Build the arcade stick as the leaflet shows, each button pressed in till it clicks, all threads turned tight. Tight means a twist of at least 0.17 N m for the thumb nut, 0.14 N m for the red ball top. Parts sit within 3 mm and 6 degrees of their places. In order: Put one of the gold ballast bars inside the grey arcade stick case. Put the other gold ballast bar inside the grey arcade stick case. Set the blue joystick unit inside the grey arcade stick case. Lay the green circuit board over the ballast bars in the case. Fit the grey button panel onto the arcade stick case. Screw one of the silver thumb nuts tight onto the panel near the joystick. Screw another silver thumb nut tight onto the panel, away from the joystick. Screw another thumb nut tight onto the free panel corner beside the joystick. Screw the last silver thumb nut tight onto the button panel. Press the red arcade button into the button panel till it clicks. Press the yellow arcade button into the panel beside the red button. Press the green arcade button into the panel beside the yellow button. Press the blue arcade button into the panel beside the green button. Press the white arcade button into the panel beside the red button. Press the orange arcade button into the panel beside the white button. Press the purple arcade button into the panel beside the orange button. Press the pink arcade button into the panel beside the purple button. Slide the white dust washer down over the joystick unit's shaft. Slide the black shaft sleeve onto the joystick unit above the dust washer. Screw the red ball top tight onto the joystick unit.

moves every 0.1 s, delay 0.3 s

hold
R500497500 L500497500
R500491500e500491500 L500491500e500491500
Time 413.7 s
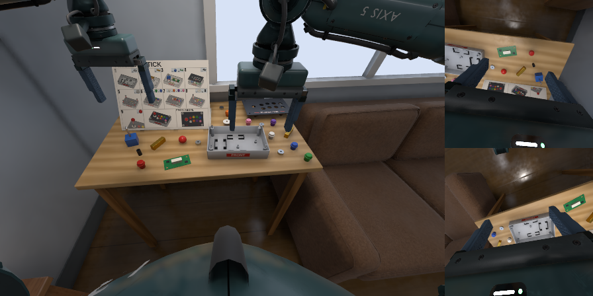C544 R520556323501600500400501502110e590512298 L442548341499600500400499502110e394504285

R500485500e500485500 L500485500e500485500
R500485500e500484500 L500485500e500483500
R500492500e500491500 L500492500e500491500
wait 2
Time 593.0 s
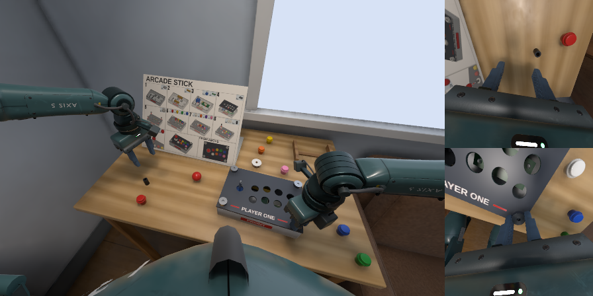C544 R549612293500600499592500538023e622545275 L432607347499600499448499415054e391524291

R501500502501560499500e500504499
R501500502501556499500
R502500502501536499500
R502500501500515499500
hold
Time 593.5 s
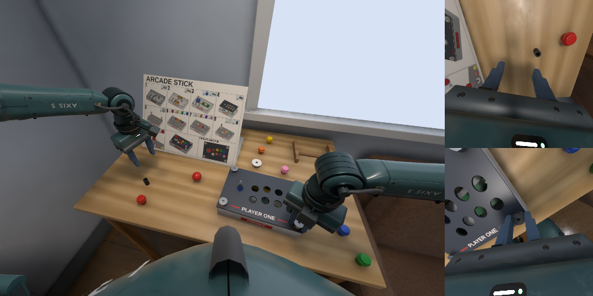C544 R549612293499600499571500429023e622547274 L432607347499600499448499415054e391524291

hold
R500500500500500500500
hold
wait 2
R501500501500476499512
R502500501500453499500
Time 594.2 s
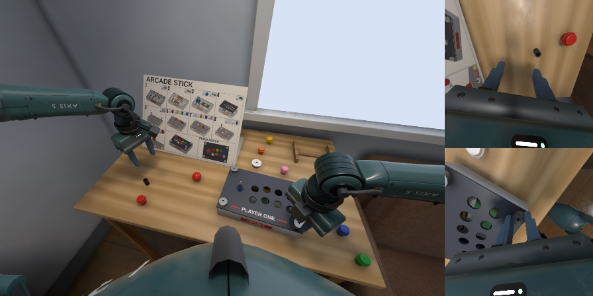C544 R549613293499600499545500411023e622548274 L432608347499600499448499415054e391525291

R501500501500441500500
R501500501500440501500e501492500
R500500500500441500500
R500499501500440500500
R499500500500441500500
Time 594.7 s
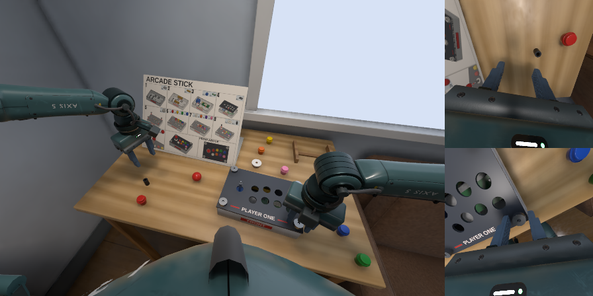C544 R549613293500600499589500455035e622548274 L432608347499600499448499415054e391525291

R500500500500441500500e501494501
R499500500500441500500
R499500500500440501500
R499500500500440501500
R500500500500440500500e500492502
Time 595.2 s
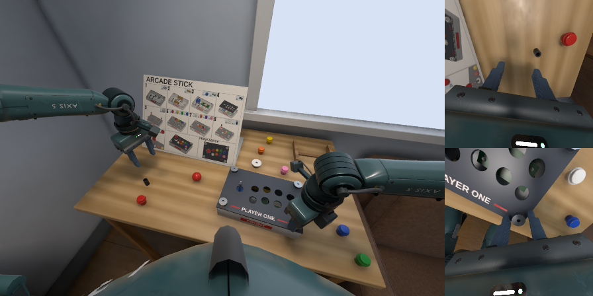C544 R549613293500600500583500555035e622545275 L432608347499600499448499415054e391525291

R500500500500441500500
R500500500500441500500
R500500500500441500500
R500500499500440500500
R499500499500441500500e500493502
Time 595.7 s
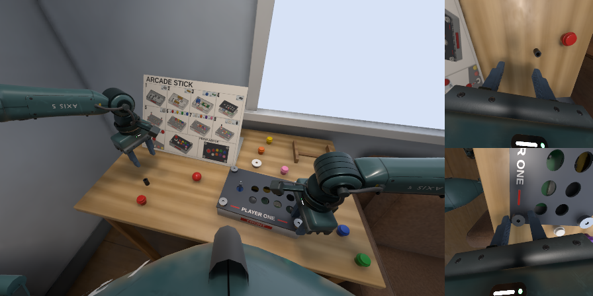C544 R549613293500600500492500600035e621542276 L432608347499600499448499415054e391525291

R500500500500440500500
R500500500500440500500
R500500500500440500500
R500500500500441500500e499493503
R500500500500441500500
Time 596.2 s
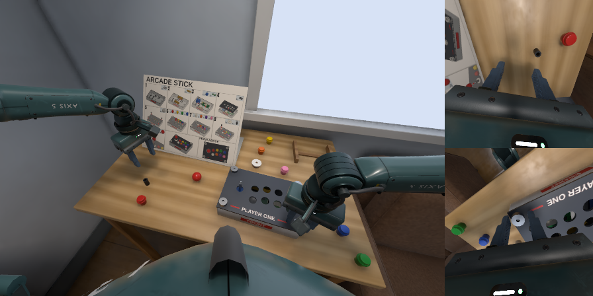C544 R549613293500600500409500541035e621540277 L432608347499600499448499415054e391525291

R500500500500440500500
R501500500500448500484
R501500500500487500500
R500500500500531500500e499500500
R499500500500555500500
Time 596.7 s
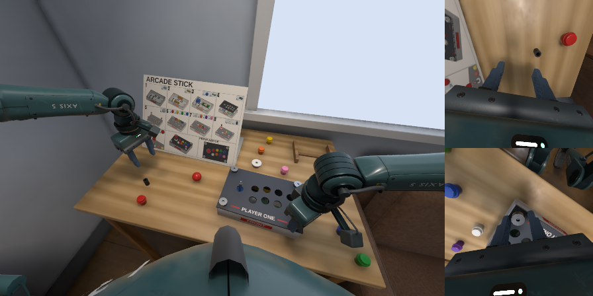C544 R549613293499600499419499441035e621537277 L432608347499600499448499415054e391525291

R499500500500560500500
R499500500500560500493
R499500500500557500504
R499500500500544500500e500503500
R498500500500529500500
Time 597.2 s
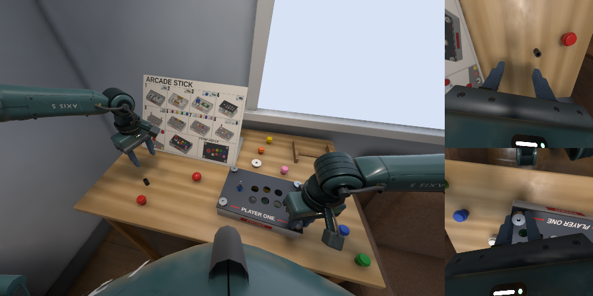C544 R549613293500600500400500499024e621538277 L432608347499600499448499415054e391525291

R498500500500522500500
R498500500500520501500
R498500500500520501500
R498500500500522501500
R498500500500535501500e499502500
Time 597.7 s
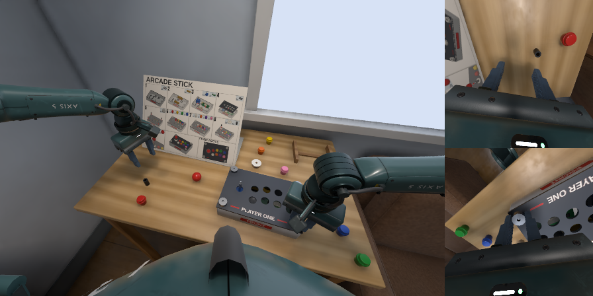C544 R549613293500600500419500559024e621540277 L432608347499600499448499415054e391525292

R498500500500550501500
R498500501500558501500
R498500501501558500500e500505500
R498500501501544500500
R498500501500529500500
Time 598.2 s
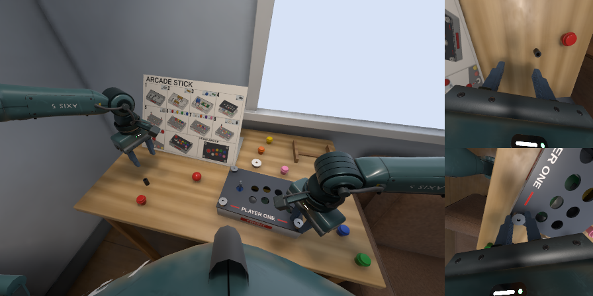C544 R549613293500600499470501595024e621541276 L432607347499600499448499415054e391525291

R499500501500522501500
R500500501501520501500
R500500501501520500504
R500500501500523500500
R500500501500535500500e500500500
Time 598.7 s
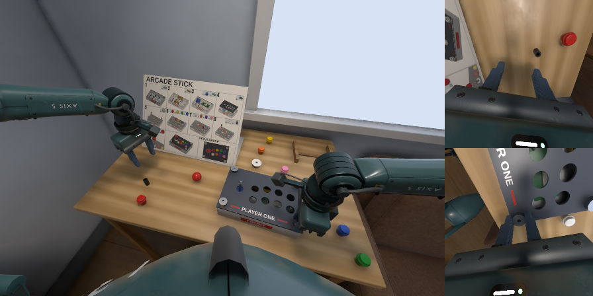C544 R549613293500600499533501594023e621543276 L432607347499600499448499415054e391525291

R501500501500549500500
R501500501500557500500
R501500500500560500500
R501500500500560500500e500502499
R501500500500560500500
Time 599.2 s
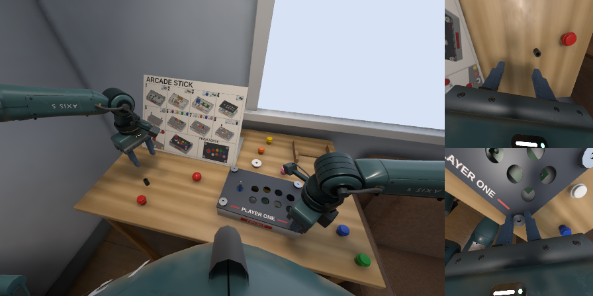C544 R549613293499600500583501556022e622544275 L432608347499600499448499415054e391525291

R500500500500559500500
R500500500500557500500
R500500500500545500500
R500500500500530500500
R500500500500522500500
